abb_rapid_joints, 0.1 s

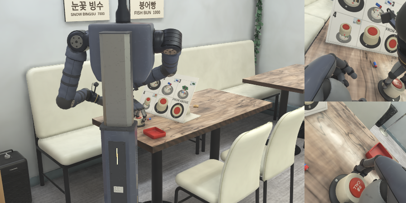R joints 57 -2 -107 73 76 -102 -157, 348 -13 35, 0 0 -100, -49 -87 0, 52, tips 15 13 124, 24 80 125, 5 80 126, -10 43 56, -22 42 51. L joints -2 19 -3 88 81 -71 -18, 405 131 79, -36 -74 -57, -90 43 1, 27, tips 15 -18 124, 15 -76 126, 6 -44 74, -10 -40 66, -21 -39 60. Torso joints 778. Base. Camera -1525 -337 713, 95 12 -28, 13 -99 -1
T_ROB_R: MoveAbsJ [57.3,-1.5,-106.5,72.6,75.8,-101.9,-157.3], vmax, fine, tool0;
T_ROB_R: g_MoveTo 51.6;
T_ROB_R: Set_thumb [15.5,13.3,124.5];
T_ROB_R: Set_index [24.1,79.7,125.5];
T_ROB_R: Set_middle [5.5,80.1,125.6];
T_ROB_R: Set_ring [-9.9,42.6,55.8];
T_ROB_R: Set_little [-21.7,41.5,50.9];
T_ROB_L: MoveAbsJ [-2.4,18.9,-2.7,88.2,81.5,-71.0,-18.3], vmax, fine, tool0;
T_ROB_L: g_MoveTo 26.8;
T_ROB_L: Set_thumb [14.7,-17.9,124.0];
T_ROB_L: Set_index [15.0,-75.8,125.6];
T_ROB_L: Set_middle [6.1,-43.6,74.4];
T_ROB_L: Set_ring [-9.8,-40.3,66.4];
T_ROB_L: Set_little [-21.2,-39.2,59.9];
Set_torso [778.4];
Set_base [0.0,0.0,0.0];

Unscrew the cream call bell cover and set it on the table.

T_ROB_R: MoveAbsJ [56.4,-2.0,-107.1,74.8,69.7,-104.2,-164.4], vmax, fine, tool0;
T_ROB_R: g_MoveTo 37.1;
T_ROB_R: Set_thumb [15.6,43.2,117.5];
T_ROB_R: Set_index [22.9,65.5,123.4];
T_ROB_R: Set_middle [6.5,65.0,121.5];
T_ROB_R: Set_ring [-10.2,42.0,55.9];
T_ROB_R: Set_little [-21.1,41.1,51.7];
T_ROB_L: MoveAbsJ [-2.4,18.9,-2.7,88.0,81.5,-71.0,-18.4], vmax, fine, tool0;
T_ROB_L: g_MoveTo 27.3;
T_ROB_L: Set_thumb [14.7,-17.7,124.0];
T_ROB_L: Set_index [14.8,-75.9,125.6];
T_ROB_L: Set_middle [6.0,-43.9,74.2];
T_ROB_L: Set_ring [-9.9,-39.7,66.1];
T_ROB_L: Set_little [-21.2,-38.5,59.4];
Set_torso [779.2];
